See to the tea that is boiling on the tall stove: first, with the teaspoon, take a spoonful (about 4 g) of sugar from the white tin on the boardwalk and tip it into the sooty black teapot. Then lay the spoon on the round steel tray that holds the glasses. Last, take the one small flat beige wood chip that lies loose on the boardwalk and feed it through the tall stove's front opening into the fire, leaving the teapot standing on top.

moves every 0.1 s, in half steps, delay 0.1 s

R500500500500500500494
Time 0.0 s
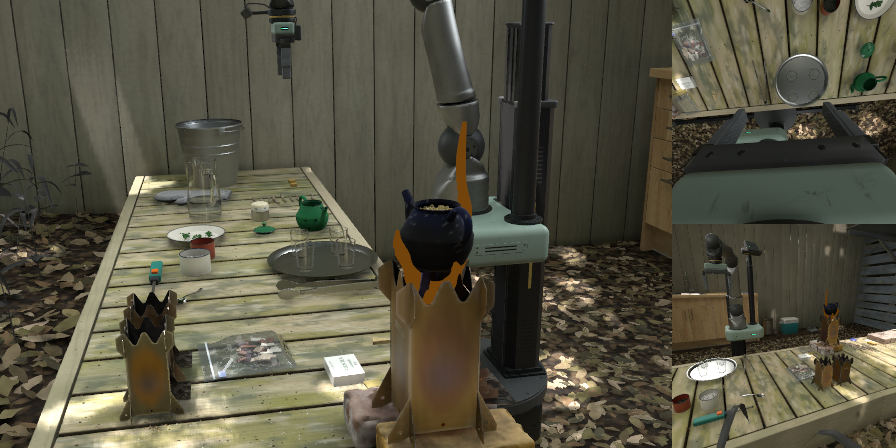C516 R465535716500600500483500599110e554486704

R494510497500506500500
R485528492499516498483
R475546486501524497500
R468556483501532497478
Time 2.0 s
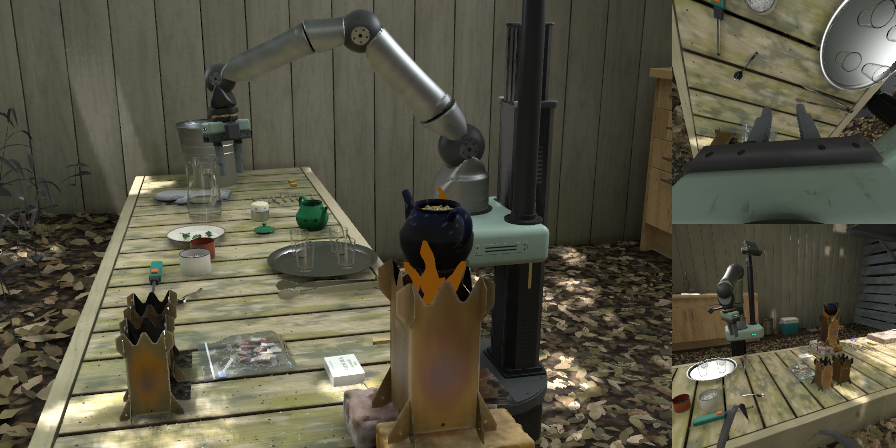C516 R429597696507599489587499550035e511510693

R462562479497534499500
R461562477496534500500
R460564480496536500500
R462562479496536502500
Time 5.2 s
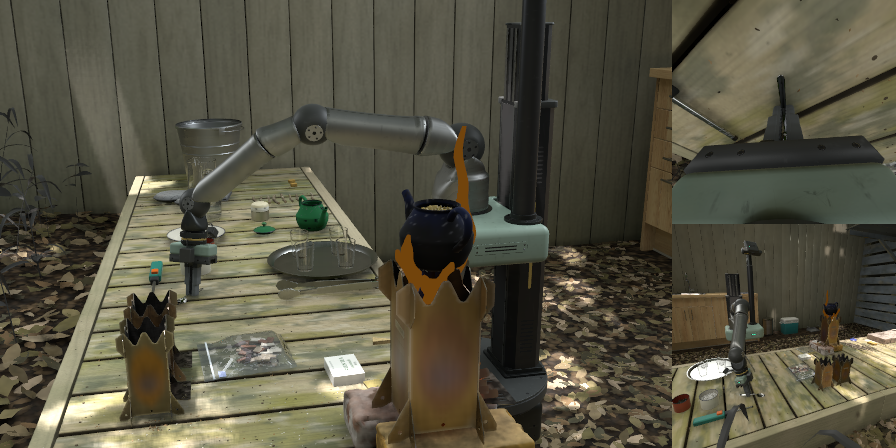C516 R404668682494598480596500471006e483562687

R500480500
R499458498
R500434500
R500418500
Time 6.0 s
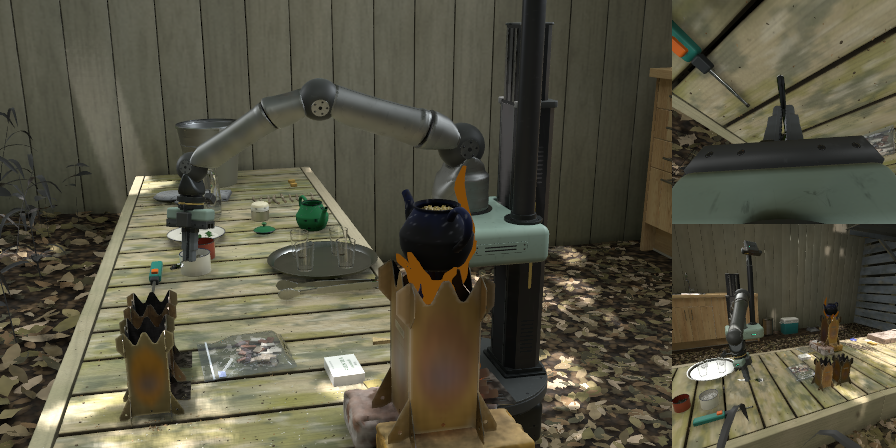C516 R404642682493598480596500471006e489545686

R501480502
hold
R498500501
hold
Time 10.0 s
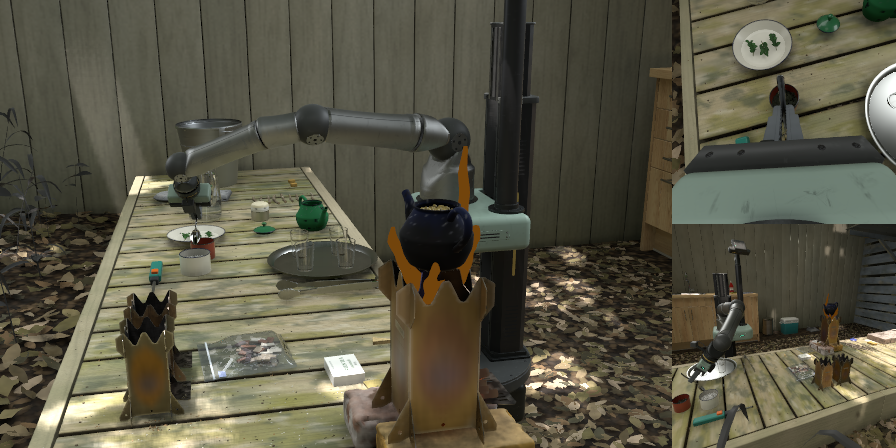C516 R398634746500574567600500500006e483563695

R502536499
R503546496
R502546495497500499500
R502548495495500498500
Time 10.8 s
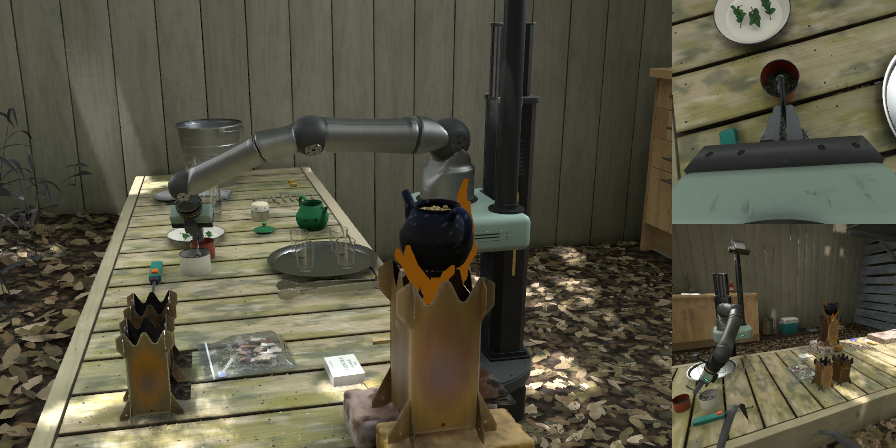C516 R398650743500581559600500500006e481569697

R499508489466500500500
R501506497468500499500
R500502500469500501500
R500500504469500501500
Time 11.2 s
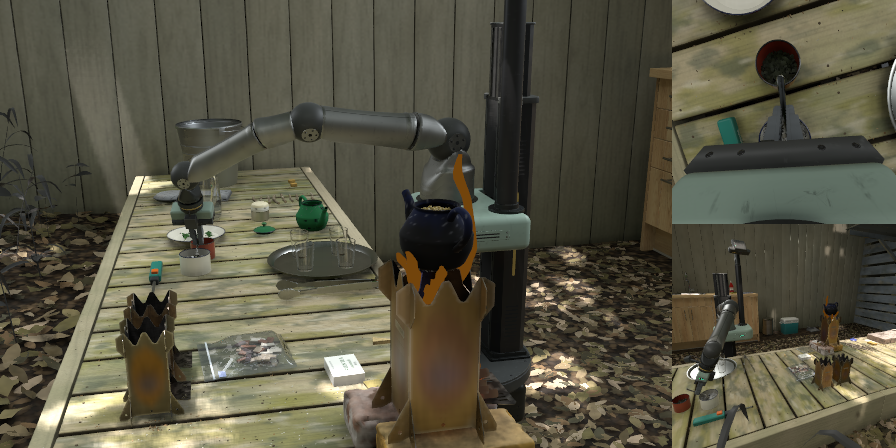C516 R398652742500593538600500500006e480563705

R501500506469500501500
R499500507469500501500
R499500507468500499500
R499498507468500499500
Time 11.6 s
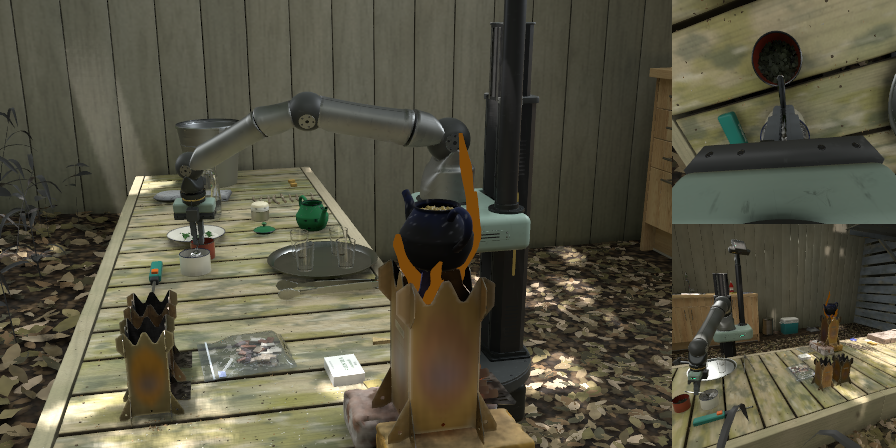C516 R398652743500599515600500500006e479557716

R501498506469500501500
R500500504469500501500
R500500504468500499500
R500502504468500499500
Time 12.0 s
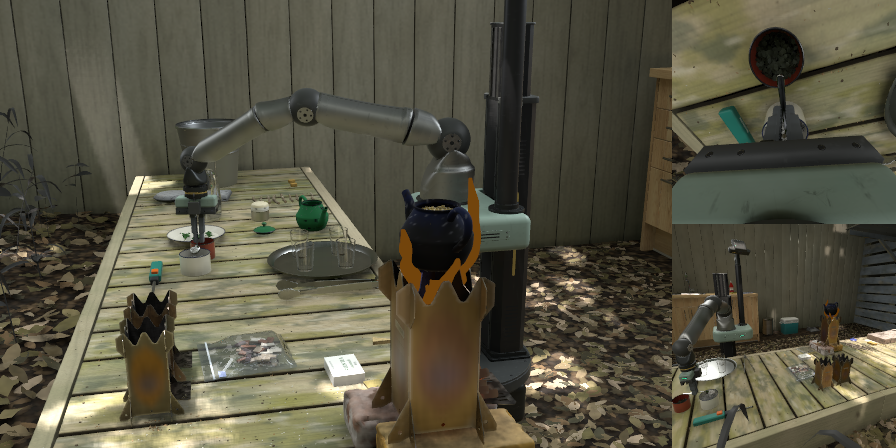C516 R398652744500599488600500500006e478557732

R500500504470500500500
R500500504478500500500
R499498503485500501500
R500500500491500500500
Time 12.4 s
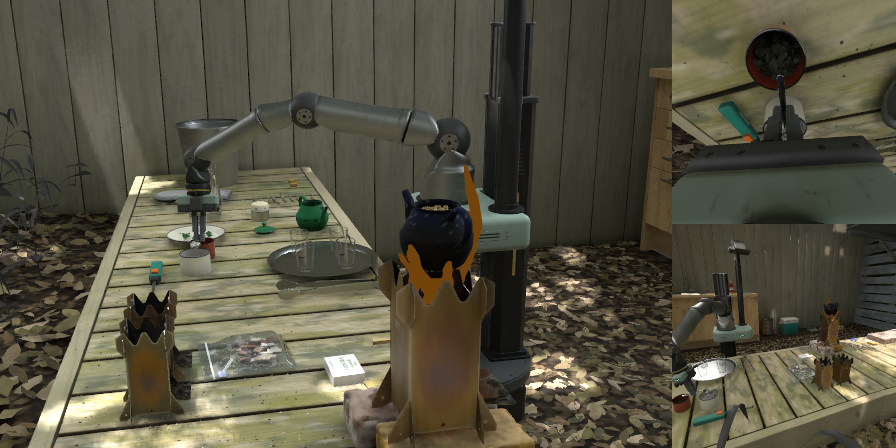C516 R398652745500596471600500500006e478560740

hold
hold
hold
hold
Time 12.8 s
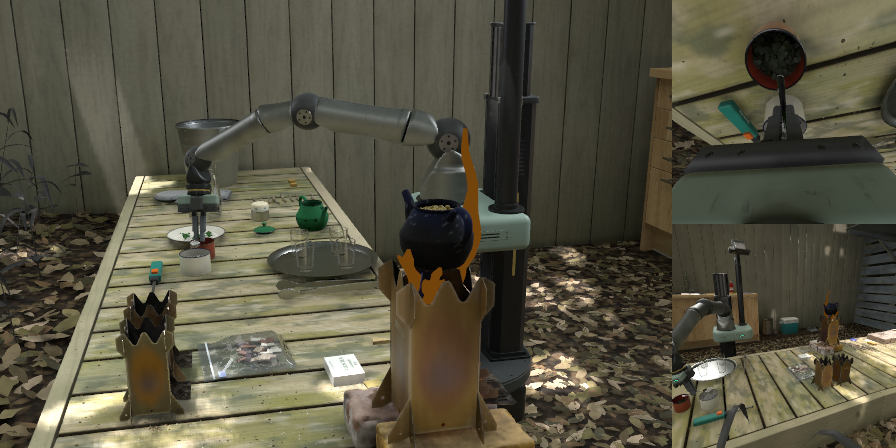C516 R398652745500595469600500500006e478560741

hold
hold
R501502497
hold
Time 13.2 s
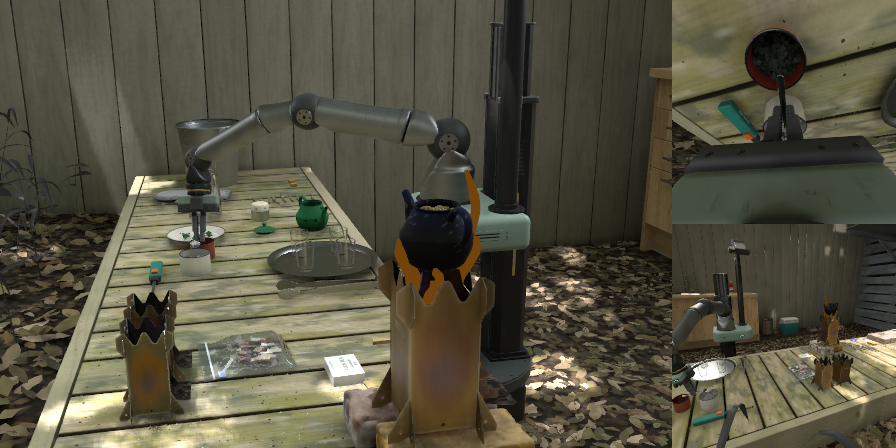C516 R398652745500595469600500500006e478560741

R500500500
hold
hold
R500476500
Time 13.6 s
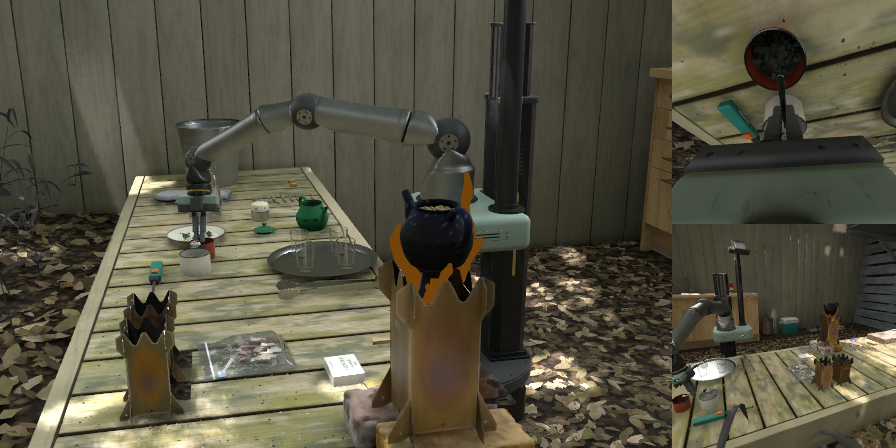C516 R398652745500595469600500500006e478560741

R500452500
R500446500
R500456500
R500472500
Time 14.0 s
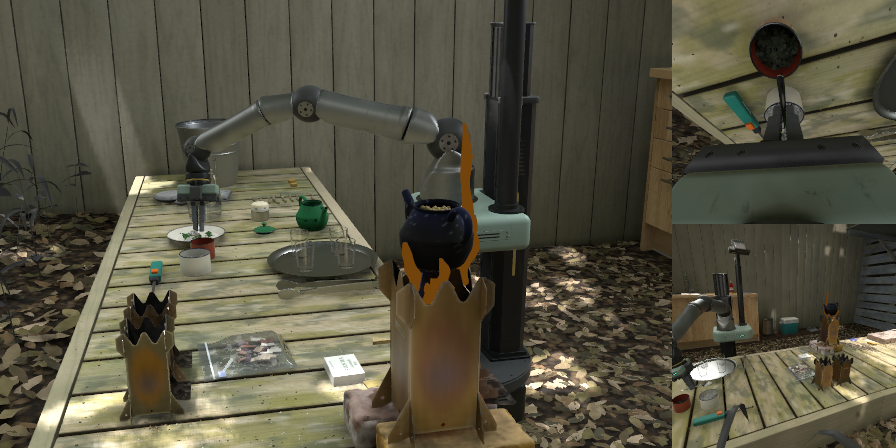C516 R398643745500595470600500500006e480555741

hold
hold
hold
B500501500
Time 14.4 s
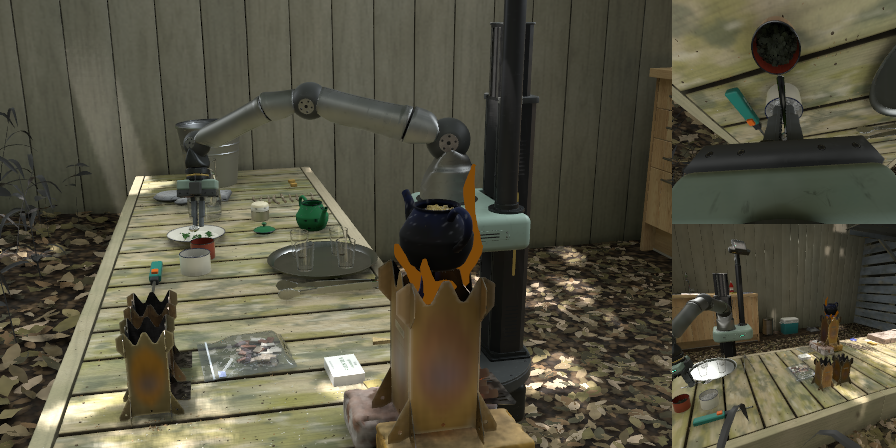C516 R398641745500595470600500500006e480553740

B500505500
B500513500
B499522500
B499531500
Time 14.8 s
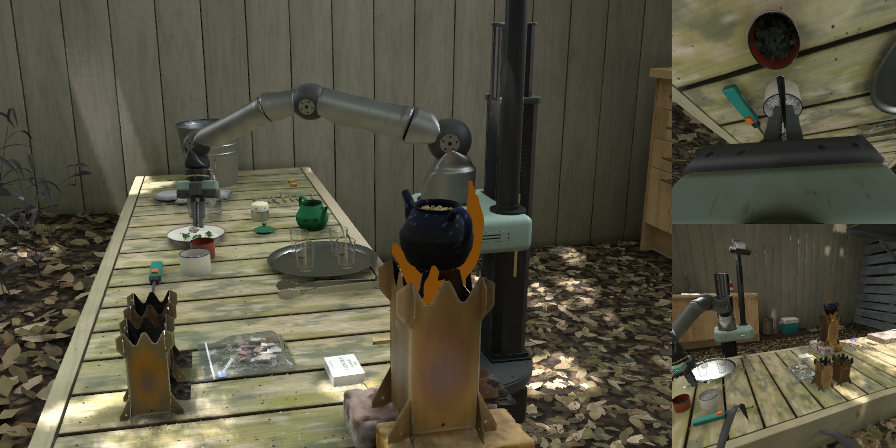C516 R399641741500595469600500500006e480553738

B500539501
B500547501
B499553501
B499558500
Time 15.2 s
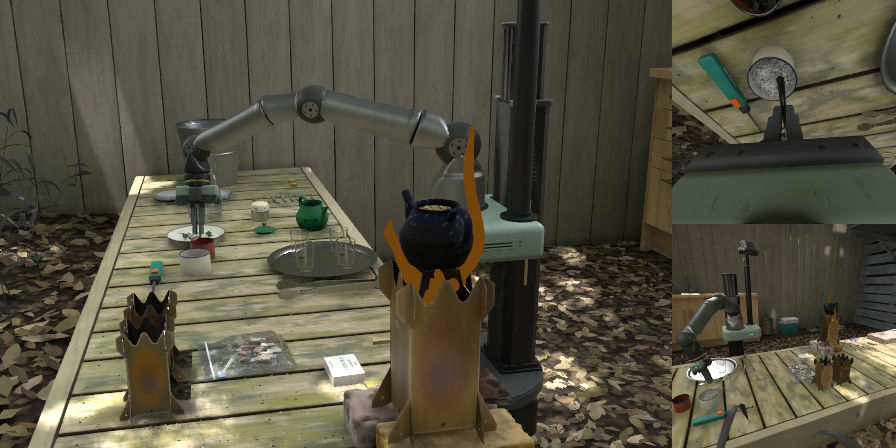C516 R402641723500595469600500500006e483553722

B499562500
B499565501
B499568501
B499569501
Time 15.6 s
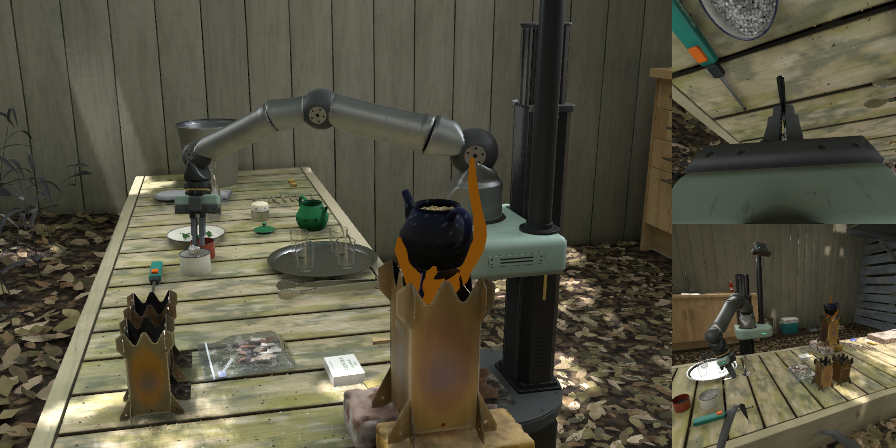C516 R407641695500595470600500500006e489553695

B499568500
B499566500
B500563501
B500559501
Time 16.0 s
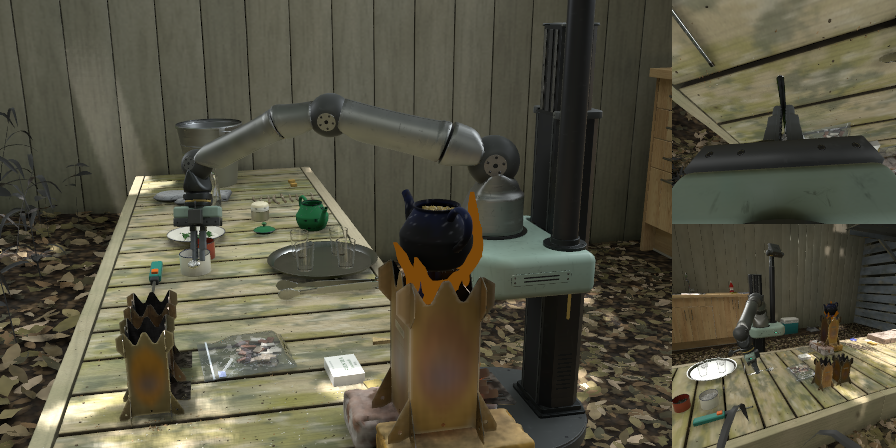C516 R414641662500595470600500501006e495553658

B499553501
B499547500
R500500500 B500541500
B500533500
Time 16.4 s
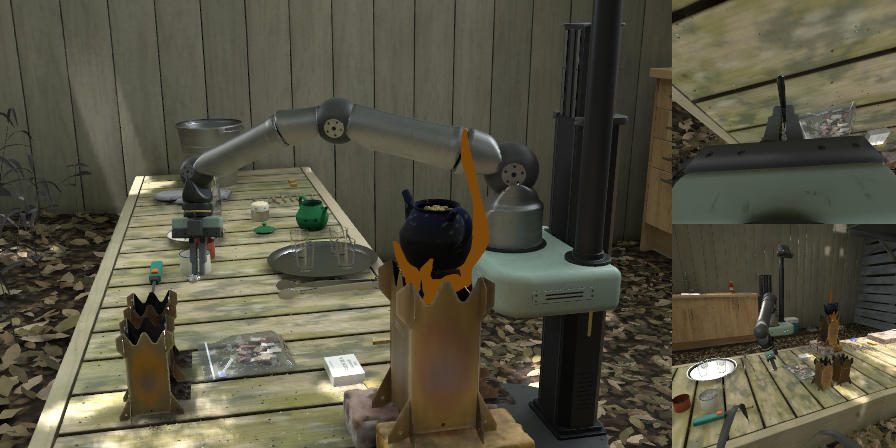C516 R417641643500595470600500501006e499553641

B500524501
B500515500
B499507500
hold
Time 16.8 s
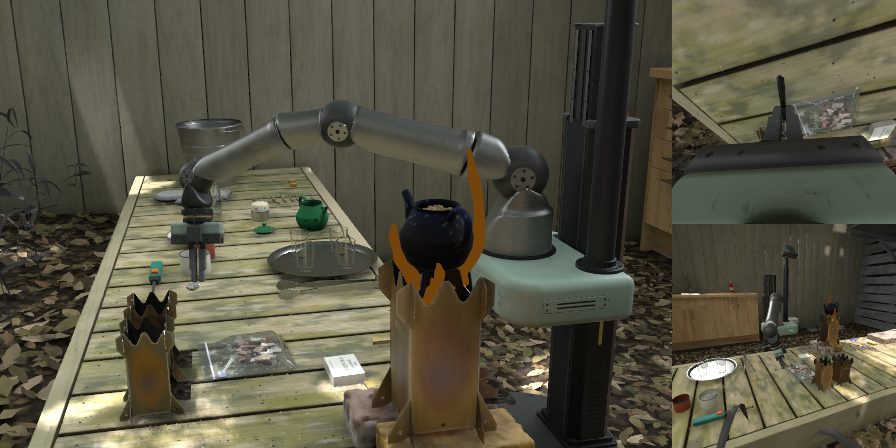C516 R419641633500595470600500501006e501553630

hold
hold
hold
hold
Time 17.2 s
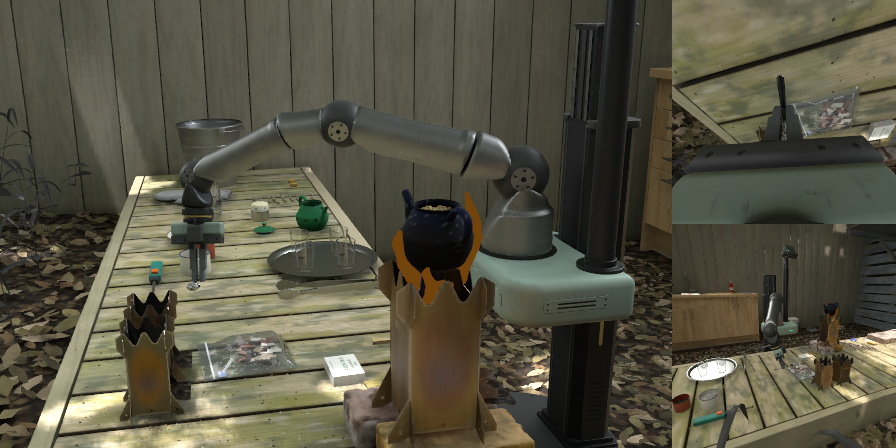C516 R419641633500595469600500501006e501553630

R510482485500496500500
R520462469500494500500
R528442454500490500500
R536434443500488500500
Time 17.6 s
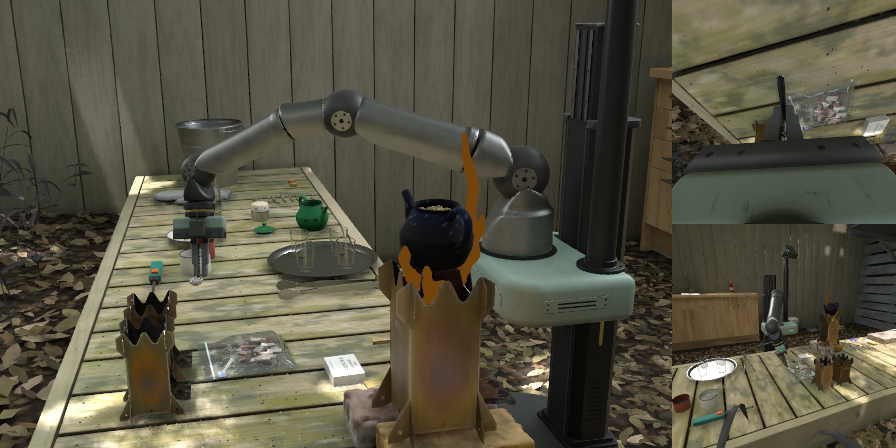C516 R422635629501595470600500504006e502548627

R539424437500486500500
R541424436499486498500
R540424438499486498500
R539422437500486500500
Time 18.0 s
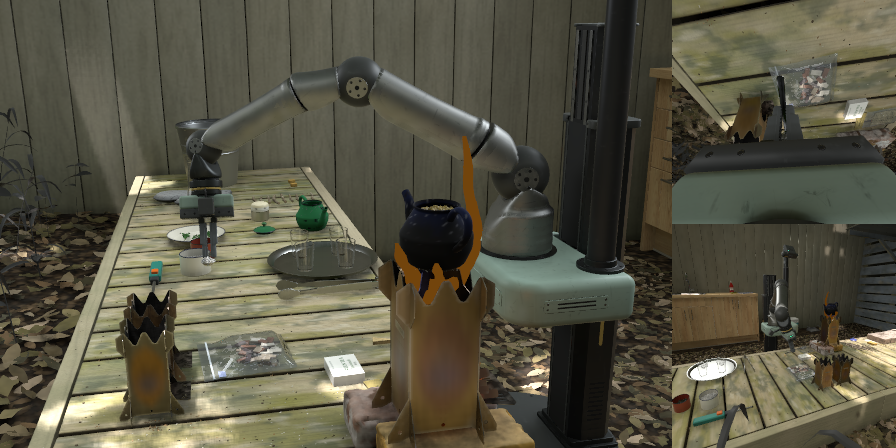C516 R431619615504595469599500514006e510531619

R541424436502486499500
R541426436501486497500
R539424437499486498500
R540422438500486500500
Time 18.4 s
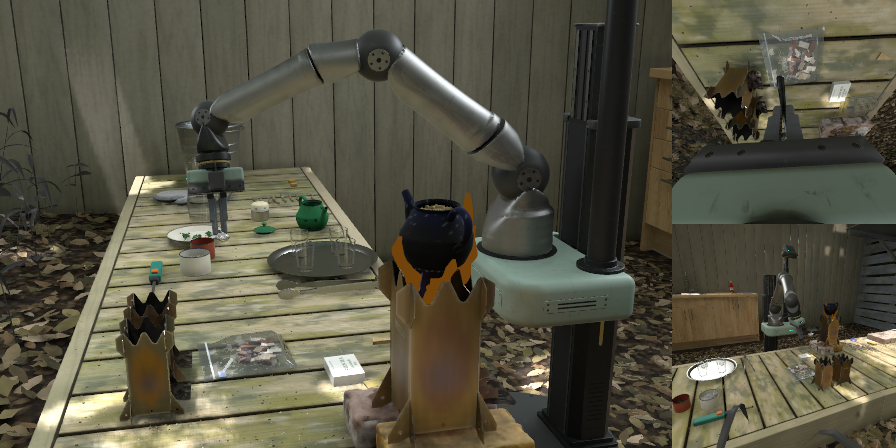C516 R440600599508595471597500526006e521515611

R543424435500486500500
R543426435499486498500
R544430434499486498500
R548432432499484498500
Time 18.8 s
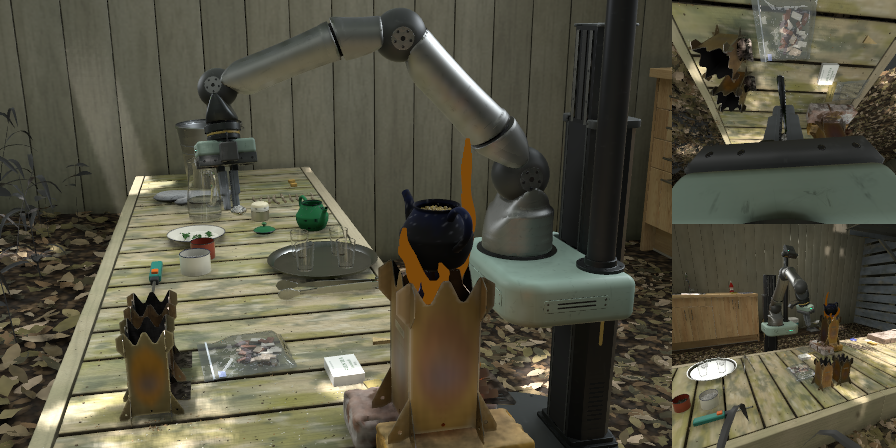C516 R449585586511595472594500535006e529508607

R552436430500482500500
R554442431500482500500
R560448428499482498500
R561452427499480498500
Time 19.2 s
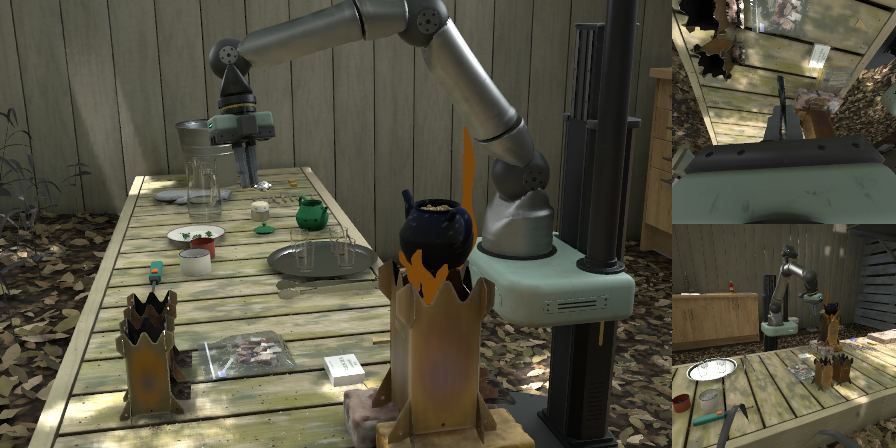C516 R462571569515595473587500549006e541500602

R564456428500480500500
R568462426500478500500
R570468427500478500500
R572472426500478500500
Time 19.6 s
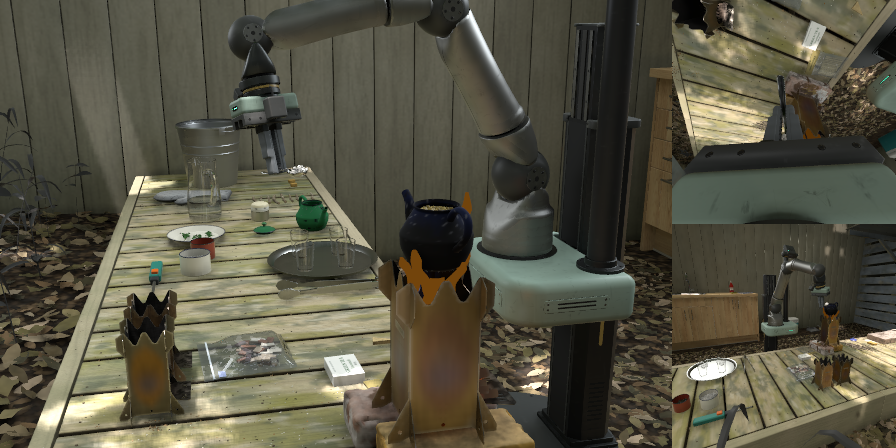C516 R475563555518595476579500561006e547497600

R575478427499478498500
R576484426499476498500
R577490428500476500500
R578494430500476500500
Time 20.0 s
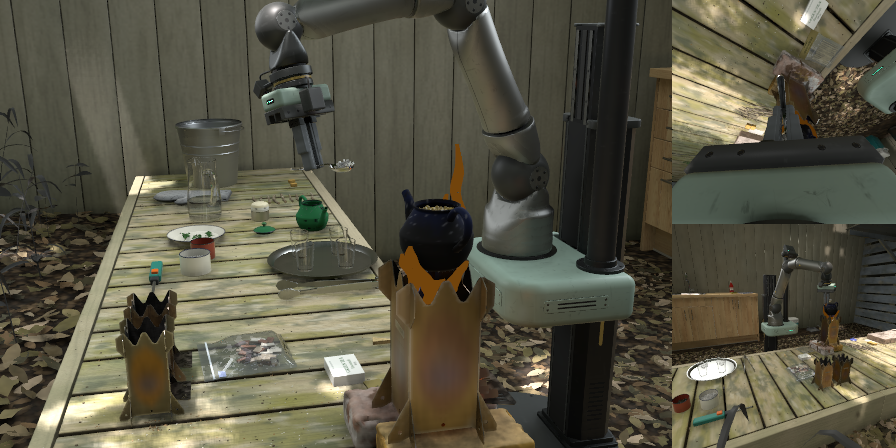C516 R491558538523595479568500574006e555494597

R577498432499476498500
R573498437499478498500
R557498450500482500500
R539500466500488500500
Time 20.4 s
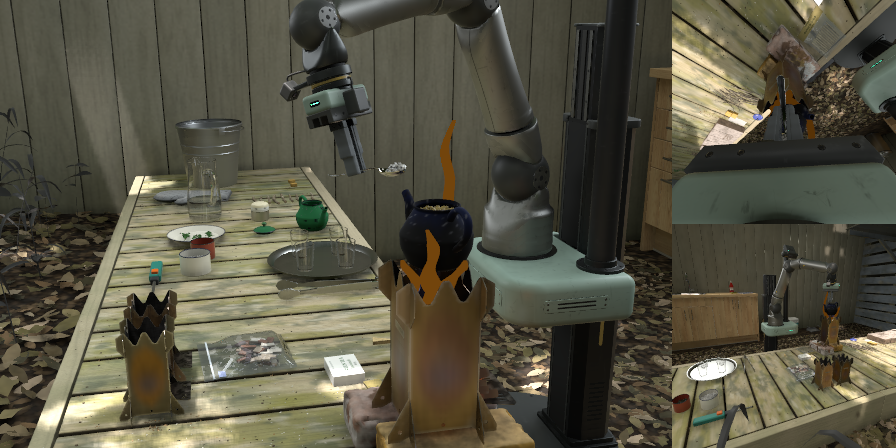C516 R509558523526595484553500585006e560493592

R518500484
R504500495
hold
R500500500
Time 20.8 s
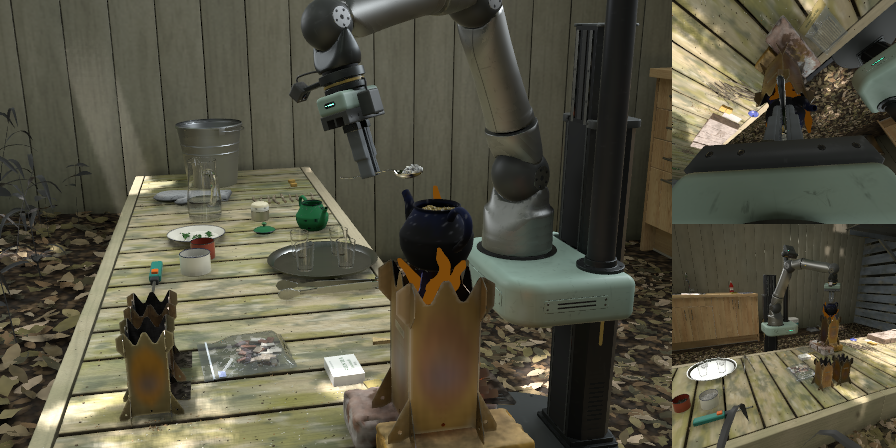C516 R511558521527595485551500586006e561493592

hold
hold
hold
R499498503
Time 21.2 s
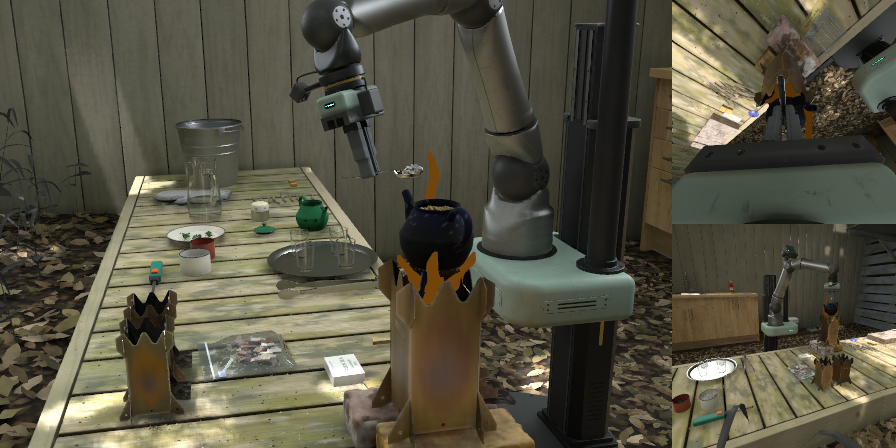C516 R511558521527595485551500586006e561493592

hold
hold
hold
R515504490504498507500
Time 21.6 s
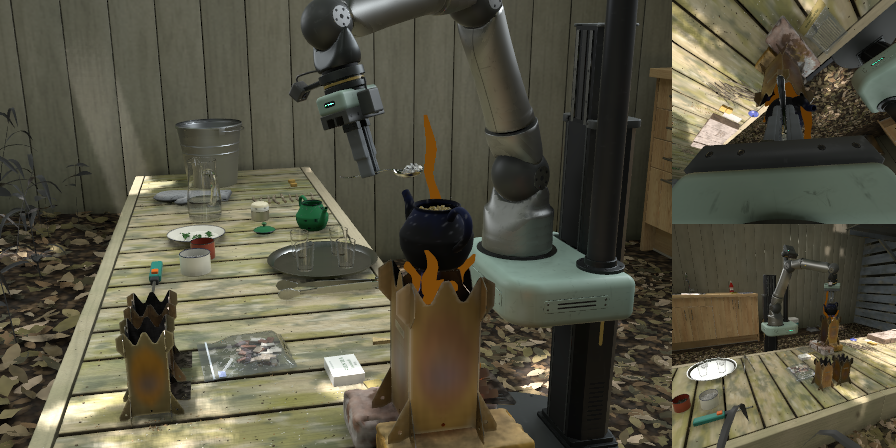C516 R511558521527595485551500586006e561493592

R531508482507498514500
R533504481511500521500
R522500486514500527500
R514496493518500529500
